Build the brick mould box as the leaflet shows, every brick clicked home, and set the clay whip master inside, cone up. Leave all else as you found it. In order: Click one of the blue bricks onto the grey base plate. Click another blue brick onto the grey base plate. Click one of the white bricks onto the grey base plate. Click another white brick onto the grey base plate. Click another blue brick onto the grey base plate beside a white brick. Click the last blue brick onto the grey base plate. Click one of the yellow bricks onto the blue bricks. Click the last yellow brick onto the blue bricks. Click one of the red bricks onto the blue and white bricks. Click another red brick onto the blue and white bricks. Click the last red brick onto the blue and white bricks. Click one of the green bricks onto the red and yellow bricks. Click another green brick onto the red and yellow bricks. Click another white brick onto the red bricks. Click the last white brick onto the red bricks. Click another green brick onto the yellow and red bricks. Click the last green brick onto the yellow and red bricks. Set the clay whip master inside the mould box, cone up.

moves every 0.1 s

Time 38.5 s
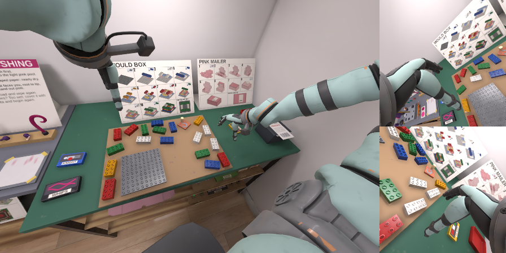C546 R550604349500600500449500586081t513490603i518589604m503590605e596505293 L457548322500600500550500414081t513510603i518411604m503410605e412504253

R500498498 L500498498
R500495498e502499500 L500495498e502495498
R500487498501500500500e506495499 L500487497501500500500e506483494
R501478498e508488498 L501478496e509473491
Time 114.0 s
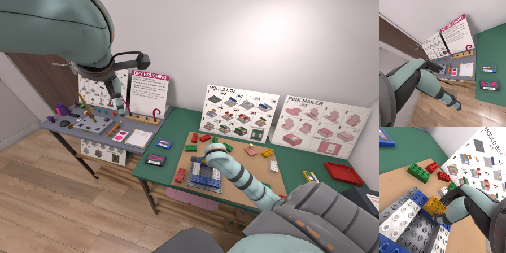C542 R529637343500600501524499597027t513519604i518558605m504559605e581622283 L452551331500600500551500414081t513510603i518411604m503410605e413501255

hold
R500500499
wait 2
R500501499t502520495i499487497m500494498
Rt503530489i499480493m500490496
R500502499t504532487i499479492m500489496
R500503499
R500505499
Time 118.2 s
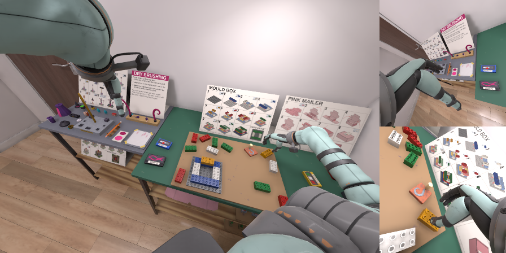C542 R614631361499600500457499590043t513512604i517567605m503567605e618587268 L451552331500600500551500414081t513510603i518411604m503410605e412502255

R516512502500496499500
R507509501500498499500
R502502499
hold
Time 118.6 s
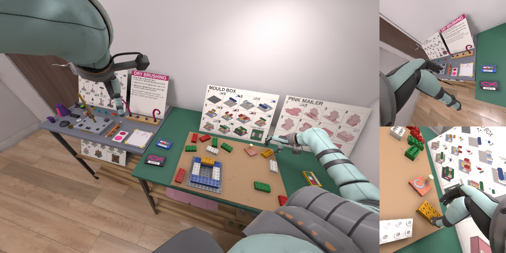C542 R617635362500600500454500589043t513512604i517567605m503567605e617589271 L451551331500600500551500414081t513510603i518411604m503410605e412502255

hold
hold
hold
R500506498
R500513498500501500500
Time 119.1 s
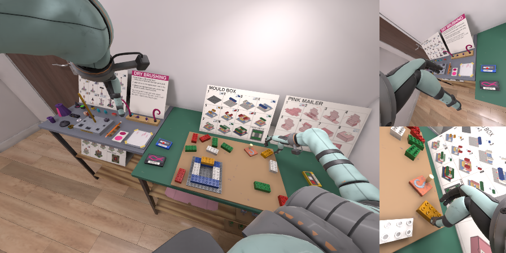C542 R617636362500600500454500589043t513512604i517567605m503567605e617590271 L451551331500600500551500414081t513510603i518411604m503410605e412502255

R500515498
R500514498
R499509499
R499506499t500503500i500498500m500498500
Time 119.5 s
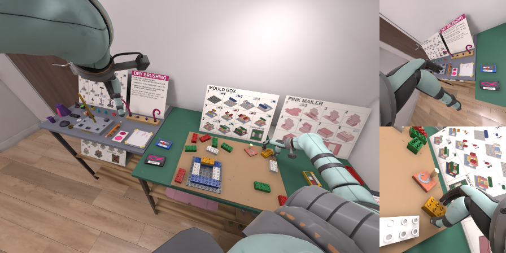C542 R617642362500600500455500589043t513512604i517567605m503567605e615593271 L451551331500600500551500414081t513510603i518411604m503410605e412502255

R500503498t500505500i500495500m500496500
R500501498
Rt500504500i500496500m500496500
Rt500504500i500496500m500496500
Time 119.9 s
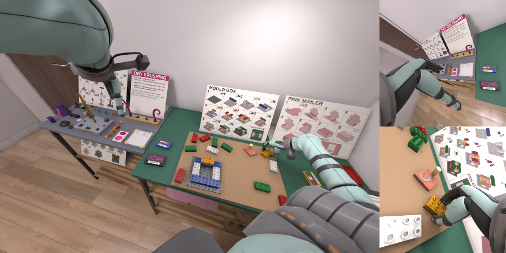C542 R617644361500600500455500589033t513517604i517562605m503562605e615594271 L451551331500600500551500414081t513510603i518411604m503410605e412502255

Ri500496500m500496500
Rt500503500i500496500m500496500
Rt500499500i500501500m500496500
R500497499t500503500i500499500m500501500
R500494499t500507499i500496499m500500499
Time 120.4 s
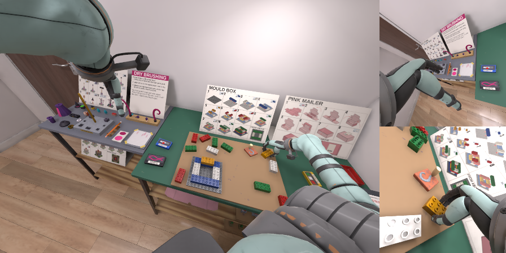C542 R617644362500600500455500589030t513517604i517560605m503559605e615594271 L451552331500600500551500414081t513510603i518411604m503410605e412502255

R499489498t501512498i500493499m500499500
R499484498m500497500
R498482498501499500500i500493499m500496500
R490482495501493500500t501510498i500492498m500495499
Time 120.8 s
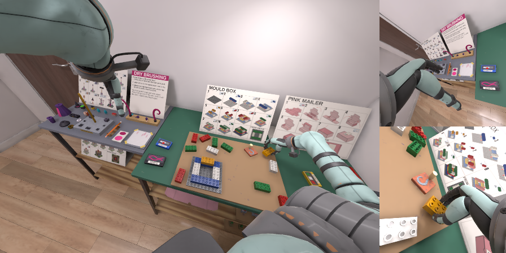C542 R617638361500600500454500589027t513519604i518559605m503560605e616591270 L451551331500600500551500414081t513510603i518411604m503410605e412502255

R480485490500485500500
R470490485500477500500
R462494481500472500500
R457496479499468501500e499502503
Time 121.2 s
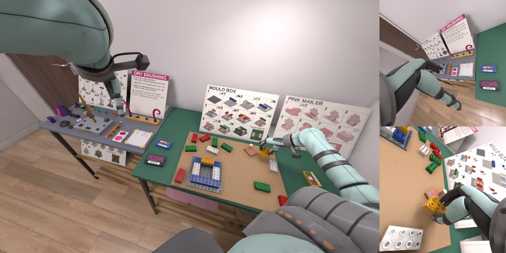C542 R604634356501600501429500570027t513519604i518558605m503559605e617589269 L451552331500600500551500414081t513510603i518411604m503410605e412502255

R455496478499466501500e498503507
R454496479500465501500
R454496478500465501500
R454496477499465501500
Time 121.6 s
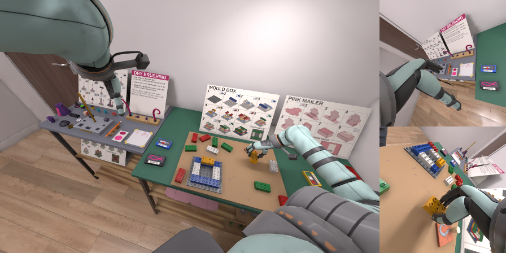C542 R585633347500600501403500526027t513519604i518558605m503559605e617589271 L452551331500600500551500414081t513510603i518411604m503410605e412501255

R454496478499466501500
R454496478500466500500
R453495478500465500500
R453495478499465501500
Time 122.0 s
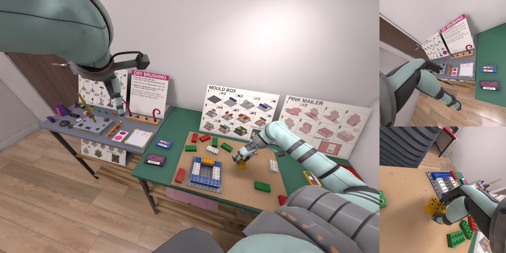C542 R565632338501600500403501474027t513519604i518558605m503559605e616587281 L452551331500600500551500414081t513510603i518411604m503410605e412501255

R454496478499465501500e487501533
R454496478500466501500e483503535
R454495478500466501500e479503539
R454495477499466501500e473505541
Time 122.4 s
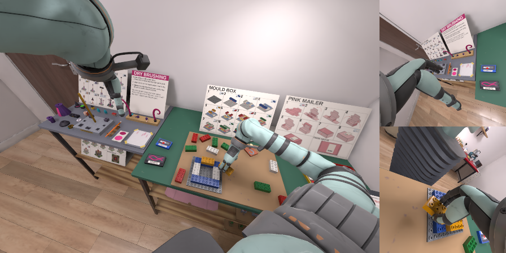C542 R545631329500600500429500429027t513519604i518558605m503559605e610587296 L452551331500600500551500414081t513510603i518411604m503410605e412501255

R454495478500466501500e468506541
R459496481500470501500e466507537
R466496484500475500500e468507531
R476495488500482500500
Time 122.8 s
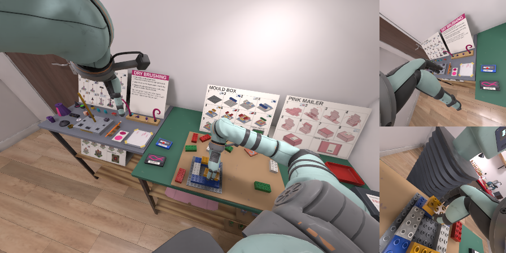C542 R527630321501600500467500405027t513519604i518558605m503559605e596590312 L452551331500600500551500414081t513510603i518411604m503410605e413501255

R486496492500489501500
R493499495500495501500
R497501497
R499501499
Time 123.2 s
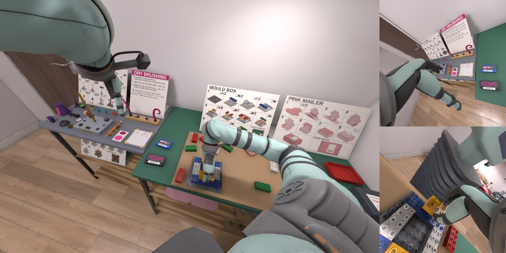C542 R523630319500600500477500403027t513519604i518558605m503559605e592591315 L452551330500600500551500414081t513510603i518411604m503410605e413501255

R500501499
hold
hold
hold
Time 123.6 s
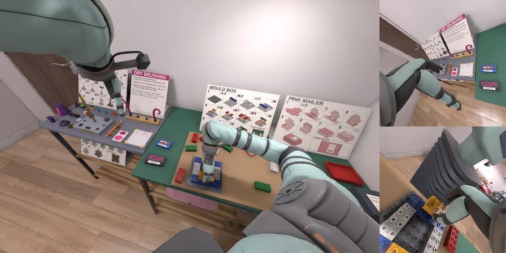C542 R523630319500600500477500403027t513519604i518558605m503559605e592591315 L452551331500600500551500414081t513510603i518411604m503410605e413501255

R500505499
R500510499500501500500
R499510499
R499508499
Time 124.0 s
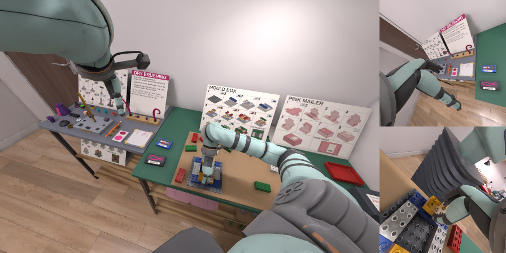C542 R523635319500600500476500403027t513519604i518558605m503559605e591593314 L452551331500600500551500414081t513510603i518411604m503410605e413501255

R500505499
R500503499
R499502499t501511498m501495498
R500501499
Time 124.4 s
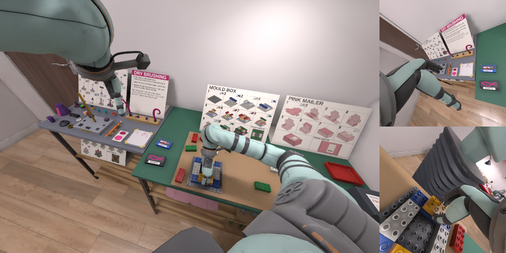C542 R523636319500600500476500403027t513519605i518558605m504559605e591595313 L452551331500600500551500414081t513510603i518411604m503410605e413501255

R500501499
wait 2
R500501499t501515496i499492498
Rt502525492i499486496m500492497
R500502499t503532488i499481494m500489496
R500503499
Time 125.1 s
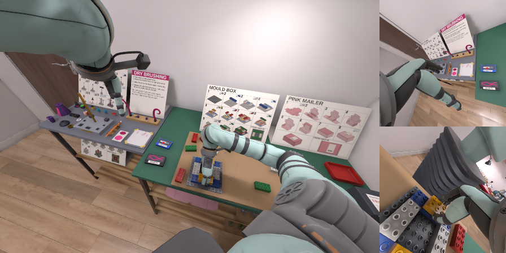C542 R523637319500600500476500403026t513520604i518558605m504558604e591595313 L452551331500600500551500414081t513510603i518411604m503410605e413501255

R500505498t503531488i499480494
R500508498
R500510499
R500511499
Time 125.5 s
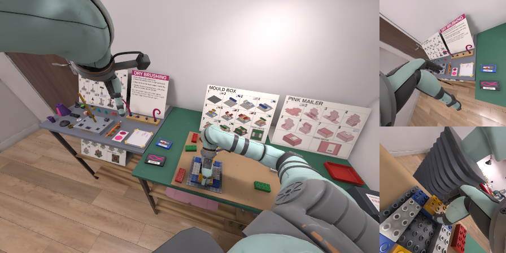C542 R523638320499600500476500403025t513520604i517557605m504558604e591596313 L452551331500600500551500414081t513510603i518411604m503410605e413501255

R500511499
R500510499
R500509499
hold
